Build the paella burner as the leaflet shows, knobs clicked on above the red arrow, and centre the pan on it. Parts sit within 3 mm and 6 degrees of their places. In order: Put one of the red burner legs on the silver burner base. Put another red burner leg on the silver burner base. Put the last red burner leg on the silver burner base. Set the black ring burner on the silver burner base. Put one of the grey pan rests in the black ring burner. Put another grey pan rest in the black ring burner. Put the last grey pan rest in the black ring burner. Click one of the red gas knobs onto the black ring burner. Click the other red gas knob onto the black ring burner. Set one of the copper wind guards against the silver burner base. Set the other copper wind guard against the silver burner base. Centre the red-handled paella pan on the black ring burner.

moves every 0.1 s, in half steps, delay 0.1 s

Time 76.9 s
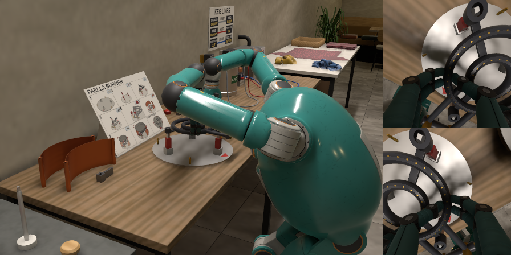C520 R522634635500600502587499549010t500486645i512513646m488512646e572574689 L504634603500600501491499600009t500515644i512488645m488488645e490578530

R500506500 L500508500
R502508501 L500506500
R503508499 L501506498
R503506499 L501508498
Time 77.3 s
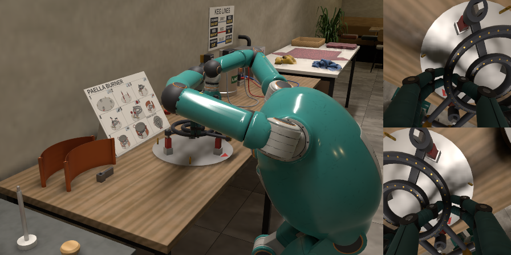C520 R522636635500600502587499549010t500486645i512513646m488512646e572575690 L504636603500600501491499600009t500515644i512489645m488489645e490579530

R500506500 L500506500
R500508500 L500506500
R500508500 L500506500
R500506500 L501508498
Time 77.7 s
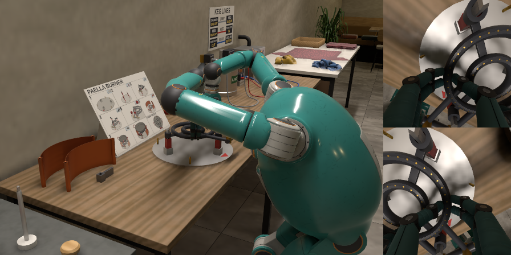C520 R522638635500600502587499549010t500486645i512513646m488512646e572575690 L504639603500600501491499600009t500515644i512489645m488489645e489580530

R502506501i500477489m500476487 L501508498
R503506499 L501504498
R500496500 L500496500
hold
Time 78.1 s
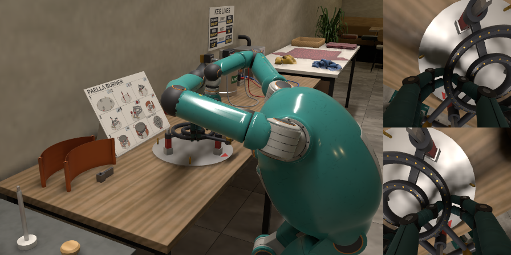C520 R522639635500600502587499549010t500486645i512513646m488512646e572576690 L504640603500600501491499600009t500515644i512489645m488489645e489581530

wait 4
R502496501t500526486i500480491m500479489 Lt500476488i500520491m500520491
R502498501t500511495i500491497m500491496 L500498500t500490496i500509497m500509497
R500500500t500499500i500501500m500501500 Lt500501500i500499500m500499500
Rt500498500i500502500m500502500 L501500498t500502500i500498500m500498500
Rt500497500i500503500m500503500 Lt500503500i500497500m500497500
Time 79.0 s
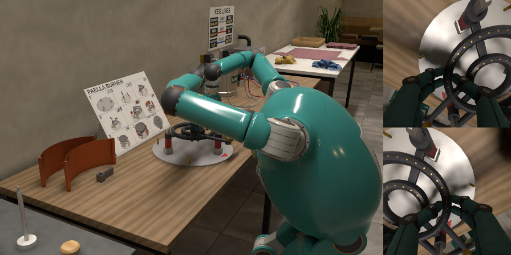C520 R522639635500600502587499549012t500485645i512513646m488513646e572576690 L504639603500600501491499600011t500516645i512488646m488488646e489581530

R500496500t500497500i500504500m500504500 L500496500t500503500i500496500m500496500
R500478500t500494500i500506500m500506500 L500474500t500505500i500494500m500494500
R502458501t500495500 L496452498500498500500i500494500m500494500
R502444505500512500500m500504500 L482432491500490500500t500502500
